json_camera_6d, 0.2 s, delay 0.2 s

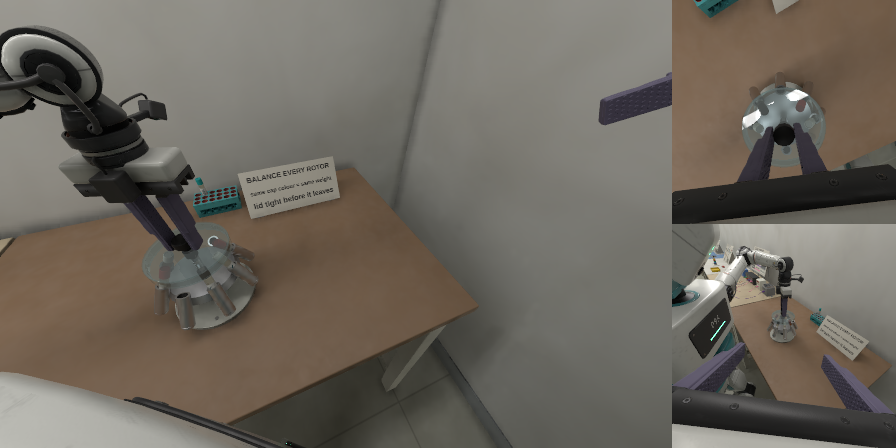R 249 -68 158, -86 22 47, 26 -60 76, 128. L -274 31 401, 1 72 69, 100 -3 2, 33. Base. Camera 474, 0 -73 -69
{"right": {"position": [0.249, -0.068, 0.158], "rotation": [-0.449, -0.768, -0.457, 0.256, -0.601, 0.757], "gripper": 0.128}, "left": {"position": [-0.274, 0.031, 0.401], "rotation": [-0.039, -0.692, 0.721, 0.999, -0.033, 0.022], "gripper": 0.033}, "base": [0.000, 0.000, 0.000]}

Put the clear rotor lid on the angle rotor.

{"right": {"position": [0.249, -0.068, 0.158], "rotation": [-0.449, -0.768, -0.457, 0.256, -0.601, 0.757], "gripper": 0.128}, "left": {"position": [-0.274, 0.032, 0.402], "rotation": [0.080, -0.688, 0.721, 0.997, 0.055, -0.058], "gripper": 0.044}, "base": [0.000, 0.000, 0.000]}
